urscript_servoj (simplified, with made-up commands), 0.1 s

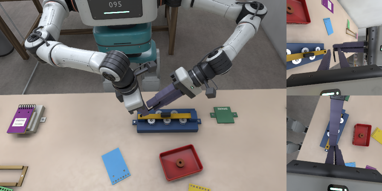R joints 90 0 -78 63 -86 90 141, 499 93 149, -7 24 -97, 98 21 -2, 4. L joints 73 65 -76 107 -57 49 39, 482 125 161, 19 -80 -57, 14 -55 82, 29. Torso joints 382. Base. Camera 851 111 730, -59 -3 -81, 2 100 -5
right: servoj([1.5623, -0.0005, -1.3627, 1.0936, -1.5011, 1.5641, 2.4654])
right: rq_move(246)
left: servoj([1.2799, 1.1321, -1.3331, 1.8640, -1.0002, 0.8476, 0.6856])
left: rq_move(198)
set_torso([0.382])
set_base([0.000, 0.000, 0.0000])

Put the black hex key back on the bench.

right: servoj([1.5625, -0.0005, -1.3625, 1.0945, -1.5010, 1.5642, 2.4659])
right: rq_move(255)
left: servoj([1.2828, 1.1506, -1.3223, 1.8651, -0.9843, 0.8658, 0.6755])
set_base([0.000, 0.000, -0.0001])
